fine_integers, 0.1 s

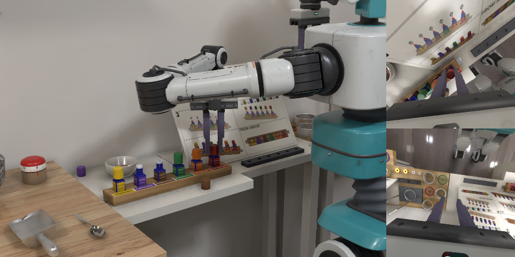R 450 -191 261, 0 0 -100, 0 100 0, 38. L 392 222 66, 0 -1 -100, -49 -87 1, 23. Base. Camera -768 1040 554, 80 -52 -29, -55 -84 -2
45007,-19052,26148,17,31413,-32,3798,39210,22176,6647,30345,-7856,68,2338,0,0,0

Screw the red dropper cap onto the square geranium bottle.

44995,-19010,26137,16,31415,-39,3798,39186,22254,6549,30401,-7994,0,3549,4,-6,-4
